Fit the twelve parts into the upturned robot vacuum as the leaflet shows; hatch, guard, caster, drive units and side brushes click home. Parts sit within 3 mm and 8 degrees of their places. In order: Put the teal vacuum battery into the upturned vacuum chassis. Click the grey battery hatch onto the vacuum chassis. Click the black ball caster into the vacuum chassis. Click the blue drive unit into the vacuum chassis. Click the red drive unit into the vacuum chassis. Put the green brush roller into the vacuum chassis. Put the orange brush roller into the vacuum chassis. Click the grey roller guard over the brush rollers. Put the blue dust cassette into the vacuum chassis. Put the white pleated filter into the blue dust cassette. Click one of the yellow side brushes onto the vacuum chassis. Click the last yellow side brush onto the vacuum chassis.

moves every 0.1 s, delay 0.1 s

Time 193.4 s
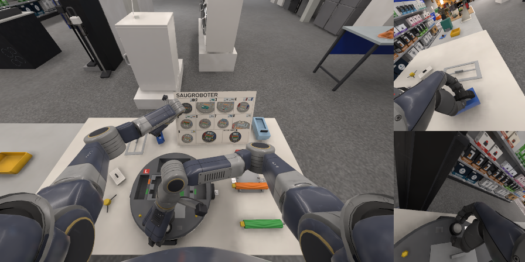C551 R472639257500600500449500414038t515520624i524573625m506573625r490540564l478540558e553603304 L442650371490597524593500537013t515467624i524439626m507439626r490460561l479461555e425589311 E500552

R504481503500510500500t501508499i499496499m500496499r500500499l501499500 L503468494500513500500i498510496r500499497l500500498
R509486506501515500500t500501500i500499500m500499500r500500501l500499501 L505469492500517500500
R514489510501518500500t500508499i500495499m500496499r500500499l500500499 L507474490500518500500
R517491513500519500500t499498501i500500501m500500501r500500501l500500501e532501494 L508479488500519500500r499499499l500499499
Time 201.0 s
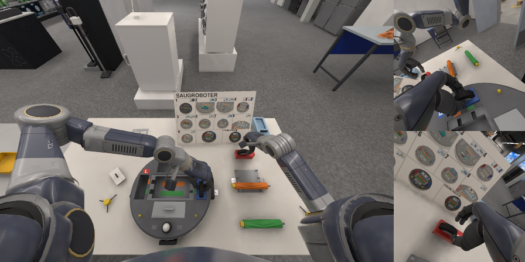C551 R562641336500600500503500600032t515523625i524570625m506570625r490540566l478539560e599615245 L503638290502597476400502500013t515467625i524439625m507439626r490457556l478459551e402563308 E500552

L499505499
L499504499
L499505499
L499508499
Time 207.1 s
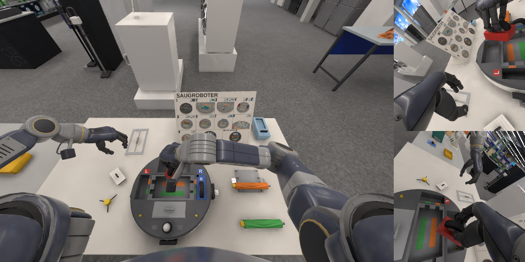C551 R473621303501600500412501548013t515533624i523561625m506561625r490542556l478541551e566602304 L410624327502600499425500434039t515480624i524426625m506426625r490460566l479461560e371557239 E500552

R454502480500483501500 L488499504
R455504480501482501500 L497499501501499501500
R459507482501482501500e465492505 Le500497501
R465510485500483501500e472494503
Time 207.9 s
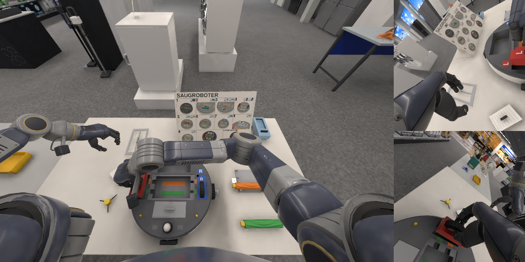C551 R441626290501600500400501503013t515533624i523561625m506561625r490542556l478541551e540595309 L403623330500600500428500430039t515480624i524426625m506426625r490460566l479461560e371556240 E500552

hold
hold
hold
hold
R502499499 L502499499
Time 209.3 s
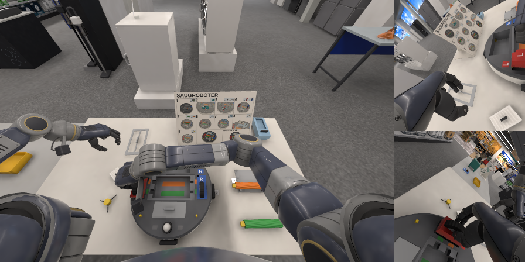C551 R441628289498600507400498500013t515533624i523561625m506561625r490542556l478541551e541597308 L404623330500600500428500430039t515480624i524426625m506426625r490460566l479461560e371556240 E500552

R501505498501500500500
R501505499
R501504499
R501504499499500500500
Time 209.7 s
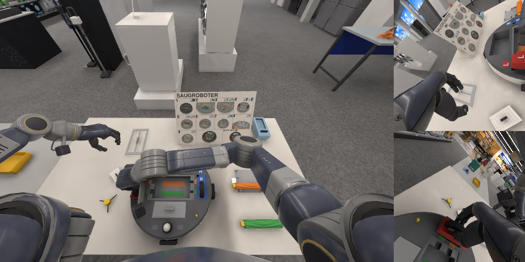C551 R441631289498600509400498500013t515533624i523561625m506561625r490542556l478541551e541598307 L404623330500600500428500430039t515480624i524426625m506426625r490460566l479461560e371556240 E500552

R501504500497500500500
R501504501496500501500
R501503502496500501500
R501504502496500500500
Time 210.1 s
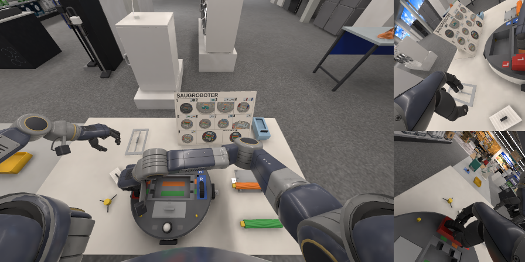C551 R441633289497600505400497500013t515533624i523561625m506561625r490542556l478541551e542600306 L404623330500600500428500430039t515480624i524426625m506426625r490460566l479461560e371556240 E500552

R501504501496500500500
R501504500
R501504500
R501505499
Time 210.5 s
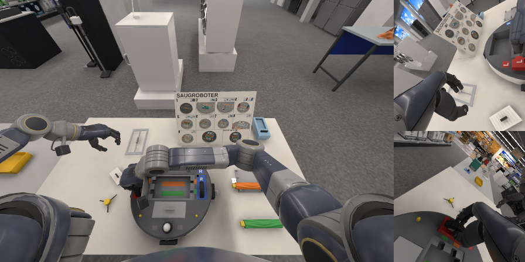C551 R441635290497600500400497500013t515533624i523561625m506561625r490542556l478541551e544601306 L404623330500600500428500430039t515480624i524426625m506426625r490460566l479461560e371556240 E500552

R501505499
R501504499
R501504499e501499501
R501505499
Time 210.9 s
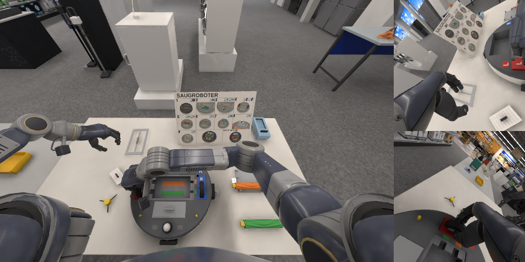C551 R441638290497600500400497500013t515533624i523561625m506561625r490542556l478541551e544602305 L404623330500600500428500430039t515480624i524426625m506426625r490460566l479461560e371556240 E500552

R502505499
R501504499
R501504499
R501505499
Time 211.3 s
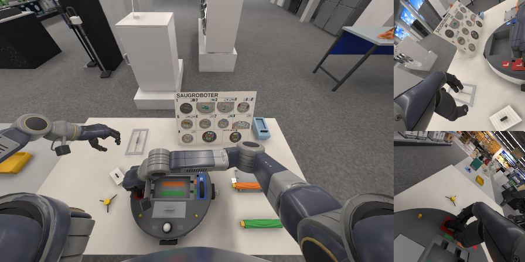C551 R441640290497600500400497500013t515533624i523561625m506561625r490542556l478541551e544603305 L404623330500600500428500430039t515480624i524426625m506426625r490460566l479461560e371556240 E500552

R501507499
R501510500
R502511500
R502513500
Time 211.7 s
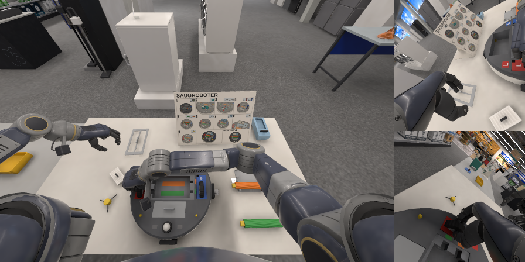C551 R440640290496600500400496500013t515533624i523561625m506561624r490542556l478541551e544603305 L404623330500600500428500430039t515480624i524426625m506426625r490460566l479461560e371556240 E500552

R502515499
R502517499
R500499500500500500500
R501499500500500499500
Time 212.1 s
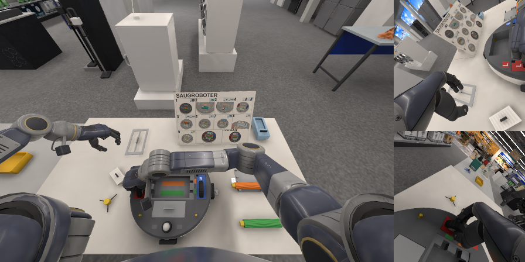C551 R440641290495600500400495500012t515533623i523560625m506560624r490542556l478541551e544604305 L403623331500600500428500430039t515480624i524426625m506426625r490460566l479461560e370556240 E500552

hold
hold
R501501499
Rt502520494i499492497m500492497r500501500l500501500
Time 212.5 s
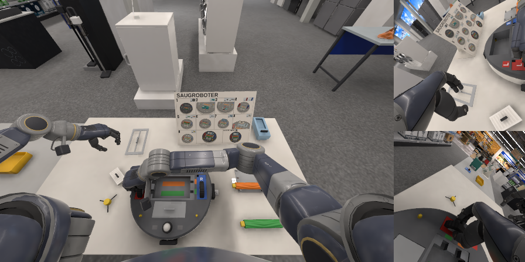C551 R441640290496600500400496500013t515532623i523560625m506560624r490542556l478541551e545603304 L404623330500600500428500430039t515480624i524426625m506426625r490460566l479461560e371556240 E500552

R501501499500500499500
R502499499
R501498499
hold
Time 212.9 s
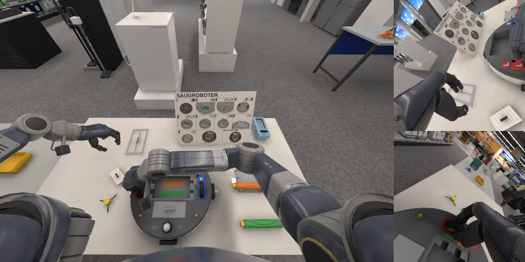C551 R441640290497600500400497500013t515533624i524561625m506561625r490543556l478542551e544603304 L404623330500600500428500430039t515480624i524426625m506426625r490460566l479461560e371556240 E500552

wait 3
R501499499t501510497i499495499m500495498
Rt500501500i500500501m500499500
Rt500498500i500502500m500502500
Rt500497500i500503500m500503500
Rt500497499i500504499m500504499
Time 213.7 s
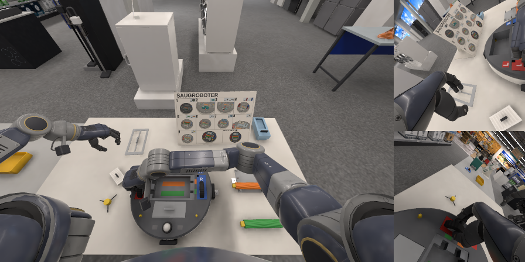C551 R441640290497600500400497500016t515532624i524562626m507562626r490543556l478542551e544603304 L404623330500600500428500430039t515480624i524426625m506426625r490460566l479461560e371556240 E500552

Rt500497500m500504500
Rt500497500r500499502l500499502
Ri500501500r500497504
Rt500498500i500501500r500498506l501498505
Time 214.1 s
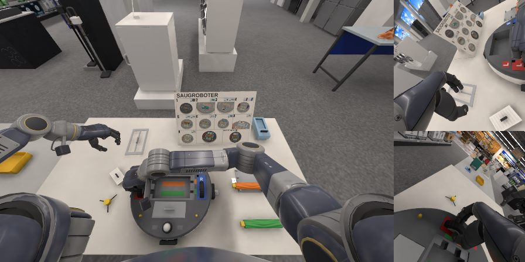C551 R441640290497600500400497500024t515528624i524566625m507567625r490542557l478541552e544603304 L404623330500600500428500430039t515480624i524426625m506426625r490460566l479461560e371556240 E500552

Rr500499504l501499503
R501493499t500493500i500507500m500507500r500500502
R501482499r500500502l500500502
R509475501500502500500r500500502 L507499496500503500500
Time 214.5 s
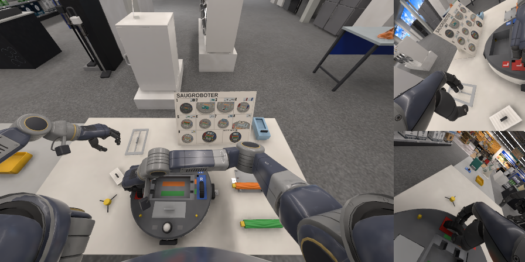C551 R441638290497600500400497500031t515524624i524570625m507570625r490540562l478540556e544603305 L404623330500600500428500430039t515480624i524426625m506426625r490460566l479461560e371556240 E500552

R522474504500506500500r500500502 L519500491500507500500
R536478508500509500500r500500502l500500502e528497503 L531499486500512500500
R547484510500509499500r500500502 L539499483500516500500
R553490512500508499500r500500502 L544499481500518500500e499500507
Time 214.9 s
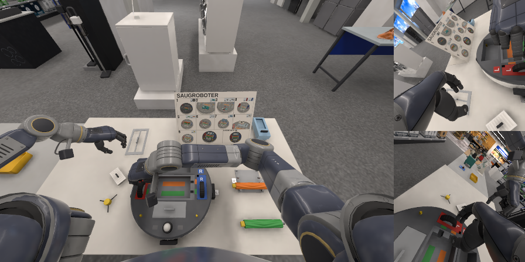C551 R453628293497600500401497510038t515520624i524573625m507574625r490540564l478540558e551601306 L413623326500600500420500441039t515480624i524426625m506426625r490460566l479461560e371557240 E500552

R554493513500507499500l501500501 L544499481500518500500e499499512
R554495512500507499500 L543499481500518500500e499500515
R553497512500507499500l501499501 L543500480500518500500e499500517
R554498512499507499500 L544500480500518500500e499501521
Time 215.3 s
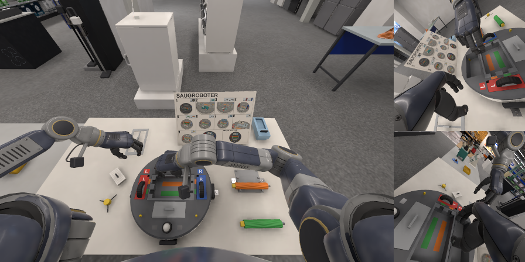C551 R476625298497600501402497522038t515520624i524573625m507574625r490540566l479540559e572604300 L432623318500600500406500465039t515480624i524426625m506426625r490460566l479461560e371557244 E500552

R554498512499506499500 L544499480500518500500e500501525
R554498512500506499500 L544499480500518500500e502501531
R554499513500507499500 L543499481500517500500e504502535
R554499513500507499500 L543500481500517499500e507502539
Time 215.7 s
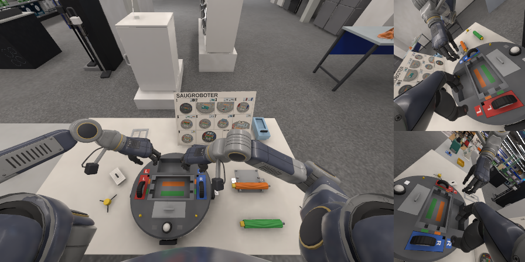C551 R499624304498600501405498532038t515520624i524573625m507574625r490540566l479539560e592606285 L451623309499600500400499492039t515480624i524426625m506426625r490460566l479461560e371557255 E500552

R554499512500507499500 L544500480500518499500e511502544
R554499512499507499500 L545500480500518500500e515502549
R554498513499507499500 L545500480500518500500e520503552
R554499513500507499500e517491459 L545501480500518500500e527505553
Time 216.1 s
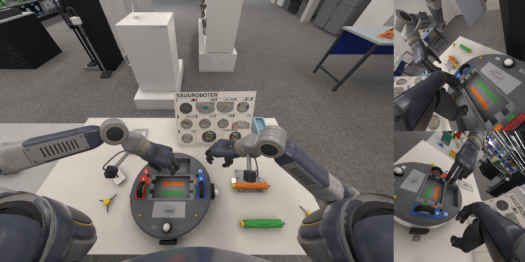C551 R523623310498600500409498542038t515520624i524573625m507574625r490540566l479539560e606604265 L470623301499600500402499520039t515480624i524426625m506426625r490460566l479461560e376557275 E500552

R553500513500507499500e512493462 L546502480500517499500e534506553
R553500513500508499500e508493467 L547502479500517499500e541506552
R553499512500508500500e506493472 L547502478500518500500e548508550
R553500512500508500500 L548503478500518500500e554509546
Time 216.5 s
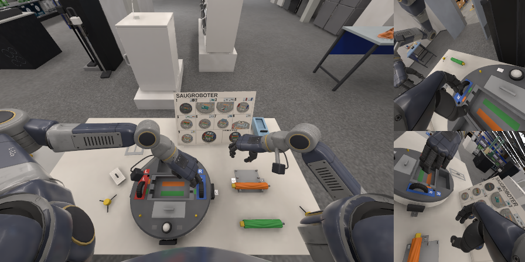C551 R546623315499600501415499552038t515520624i524573625m507574625r490540566l479539560e611601247 L491624291500600500411500546039t515480624i524426625m506426625r490460566l479461560e391559298 E500552

R553500513500508499500 L548504478500517499500e558509539
R552500513500508499500 L547503478500517499500e560508532
R552499512499508499500 L547503478500518499500e564510525
R552499512499508499500 L547504478500518499500e564510518
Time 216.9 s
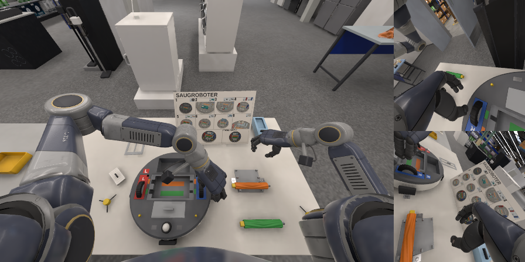C551 R570623321499600500422499562038t515520624i524573625m507574625r490540566l479539560e613598238 L512625282499600500427500568039t515480624i524426625m506426625r490460566l479461560e417562316 E500552

R551500512500508499500 L547505478500517500500
R544500510500507500500 L546506478500517500500
R533499508500505500500 L546507478500517499500e564512497
R520499505500503499500 L545509479500517499500e563510491
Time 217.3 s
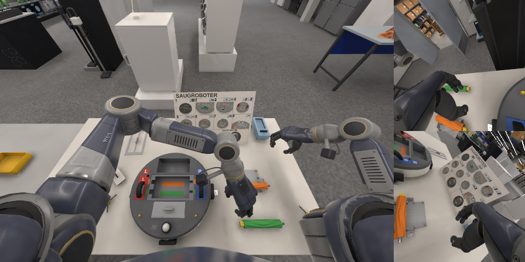C551 R589624326499600500428499570038t515520624i524573625m507574625r490540566l479539560e614596237 L530628274499600500445500583039t515480624i524426625m506426625r490460566l479461560e446567321 E500552

L543511480500517499500e561511485
R500499499 L540514480500518499500e556512480
L538517481500518499500e553512475
L534523484501517499500
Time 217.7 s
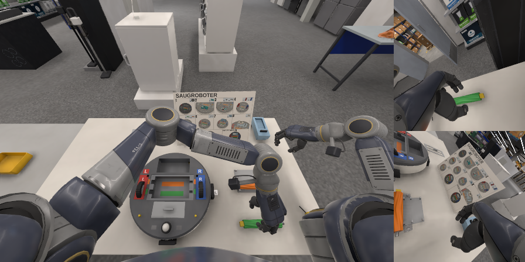C551 R595623327499600499430500572038t515520624i524573625m507574625r490540566l479539560e614595238 L550634265499600499469500595039t515480624i524426625m506426625r490460566l479461560e473572314 E500552

L529530487501517499500
L520531491500515499500
L510527495500511499500
L503518498501506499500
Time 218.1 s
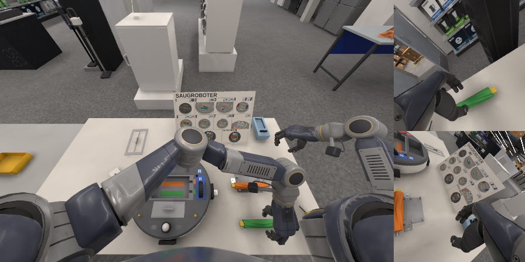C551 R594623327500600499430500572038t515520624i524573625m507574625r490540566l479539560e614595238 L563647259499600499496501600039t515480624i524426625m506426625r490460566l479461560e492579301 E500552

L500508499
L499501500
L499499499500500500500
R499499499
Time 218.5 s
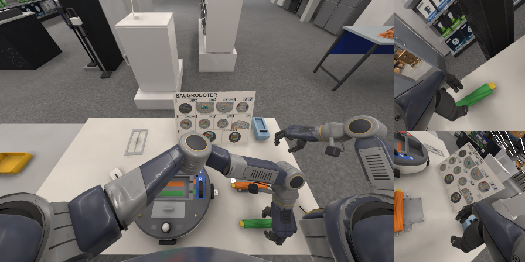C551 R594623327500600499430500572038t515520624i524573625m507574625r490540566l479539560e614595238 L564651259500600500500500600039t515480624i524426625m506426625r490460566l479461560e495581297 E500552

hold
hold
hold
R497499499 L498499500
hold
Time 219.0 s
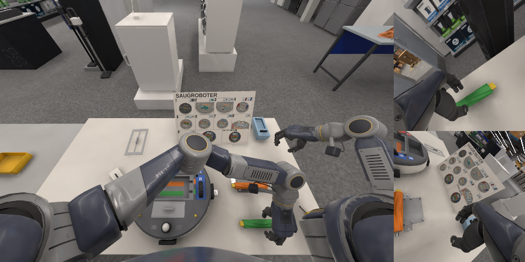C551 R594623327500600499430500572038t515520624i524573625m507574625r490540566l479539560e614595238 L564651259500600500500500600039t515480624i524426625m506426625r490460566l479461560e495581297 E500552

R498499499
hold
hold
L498509500e501500498
L498517501t500495500i500504500m500504500
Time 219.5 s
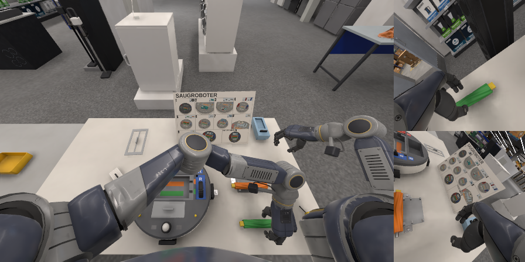C551 R594623327500600499430500572038t515520624i524573625m507574625r490540566l479539560e614595238 L563651259500600500500500600039t515480624i524426625m506426625r490460566l479461560e494581297 E500552

L499519501t500494500i500505500m500505500
L499517500t500494500i500505500
L499510499t500495500i500505500m500505500
Lt500496500i500505500m500505500
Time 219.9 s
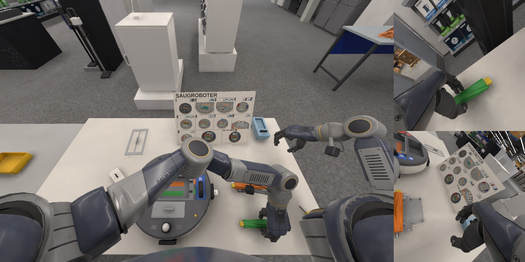C551 R594623327500600499430500572038t515520624i524573625m507574625r490540566l479539560e614595238 L563659260500600500500500600029t515474624i524431625m506431625r490460566l479461560e495584295 E500552

Lt500501500i500501500
L499500499t500496499i499502499m500501499
Lt501488497i499504498m500503498r500500498l500500498
Lt502481495i499508498m500505498r500500497l501500497
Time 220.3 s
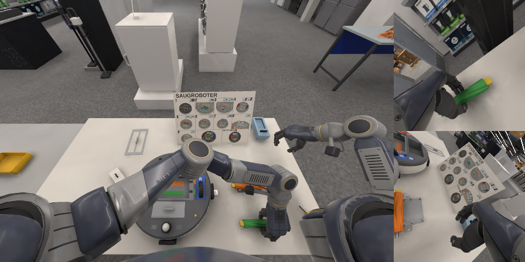C551 R594623327500600500430500572038t515520624i524573625m507574625r490540566l479539560e614595238 L563659259500600500500500600027t515475625i524433626m506433625r490460566l479461560e495585294 E500552

Lm500507498
Li499509498r500500497l501499497
R498499498501499500500 L498498499m500508497r500500497
R496499493501495500500 L498488499l500500498
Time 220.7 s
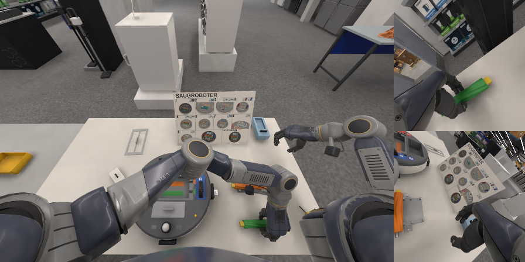C551 R594623327500600500430500572038t515520624i524573625m507574625r490540566l479539560e614595238 L563659259500600500500500600025t515472624i524433625m506433625r490460562l479460556e495585294 E500552

R494499487500490500500 L499476499t501483495r500500497l500500498
R491499482500485500500 L497462500e496481513
R490499479500482500500 L493452501i499508498r500499497l500499498e491474518
R489499477500481499500 L486450503
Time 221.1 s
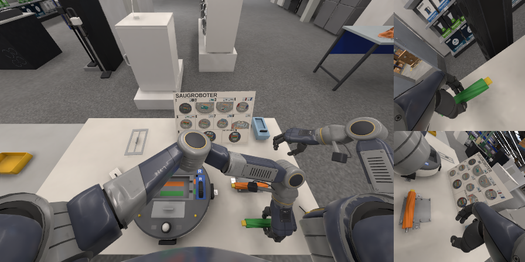C551 R591623321499600500419499558038t515520624i524573625m507574625r490540566l479539560e614595236 L562647260500600500500500600024t515473624i524433625m506433625r490460559l479460554e494580298 E500552

R489499477500481499500e502496496 L478453505r500499498l500499498
R489500478500482500500e502496497 L469461508
R490500478499482500500 L461470510500501500500
R490499478499481500500 L454481512r499499499l500499499e459490523
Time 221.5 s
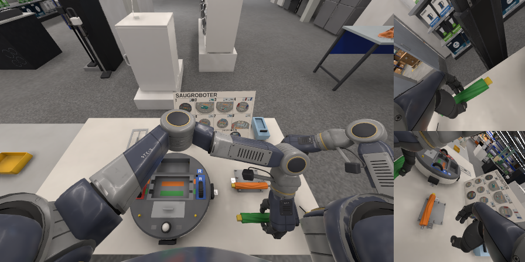C551 R587623312500600501406500533038t515520624i524573625m507574625r490540566l479539560e614594234 L552628263500600500500500600024t515472624i524433625m506433625r490459557l478459552e484570309 E500552

R489499478500481500500 L451491513e455495520
R489499478500481500500 L449497513e453500516
R489499477500481500500 L449499513r500499499e453502512
R490499477499482500500e503494498 L449500514e451500509
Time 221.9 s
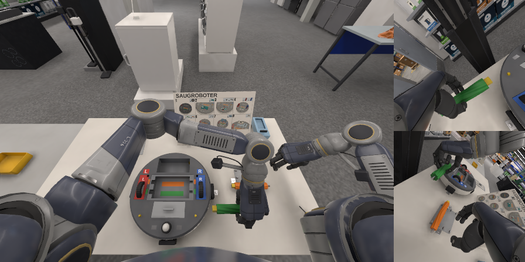C551 R582623302500600501400500504038t515520624i524573625m507574625r490540566l479539560e614594233 L530624269501600500501500600024t515472624i524433625m506433625r490458556l478458551e464568318 E500552

R490500478499482500500e508483496 L450501514e450499505
R490500478500481500500e511474495 L449500514e449499501
R490499478500481500500e512471496 L449500513e448499497
R489499478500482500500e511469498 L449500513e448498493
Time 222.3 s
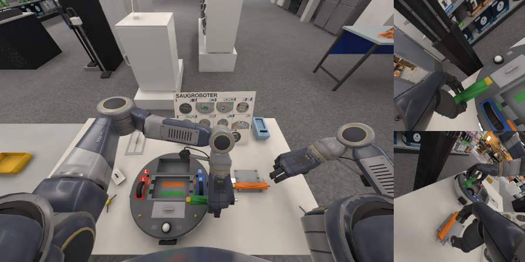C551 R578624293500600501403501475038t515520624i524573625m507574625r490540566l479539560e617587230 L508624276501600500501500600024t515472624i524433625m506433625r490457556l478458551e441568321 E500552

R489500478500482500500e510468500 L449500514e449498489
R490500479500481500500e509468503 L450502514e450497485
R490499480500481500500e507475506 L450506514e452497480
R490499482500482500500e506477510 L453513513e456500477
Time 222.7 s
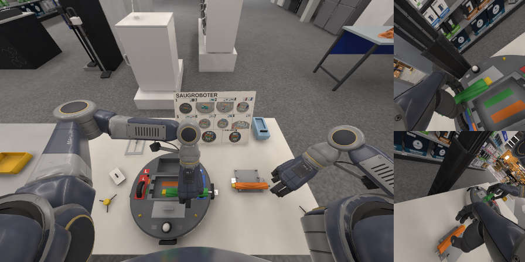C551 R574623284501600501414501448038t515520624i524573625m507574625r490540566l479539560e622573230 L486625283501600500501500600024t515472624i524433625m506433625r490457556l478458551e418567316 E500552

R490500485499482500500e505481513 L458519511500501501500e464504479
R490500487499481500500e504490517 L472522507e480506486
R490499490500481500500e502498520 L487521503
R491499495500482500500e502500523 L497512501
